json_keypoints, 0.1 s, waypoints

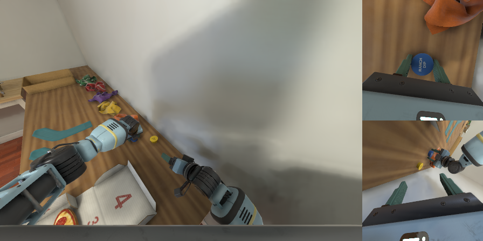R 419 42 139, 68 59 -44, -15 70 70, 85. L 648 313 17, 33 24 -91, 59 -81 1, 50. Base. Head 0 41. Camera 115 0 637, 75 0 -66, 0 -100 0
{"right": {"points": [337.9, -29.5, 191.2, 427.0, 5.1, 101.7, 411.0, 78.0, 175.4]}, "left": {"points": [607.8, 284.6, 126.9, 668.8, 284.6, 17.7, 627.2, 341.4, 17.2]}, "base": [0.0, 0.0, 0.000], "head": [-0.001, 0.720]}

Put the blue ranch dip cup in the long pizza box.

{"right": {"points": [338.2, -29.5, 191.5, 427.0, 5.1, 101.7, 411.3, 78.0, 175.5]}, "left": {"points": [607.3, 284.3, 126.9, 668.1, 285.2, 17.9, 627.6, 340.5, 17.3]}, "base": [-0.1, -0.1, 0.000], "head": [-0.002, 0.722]}
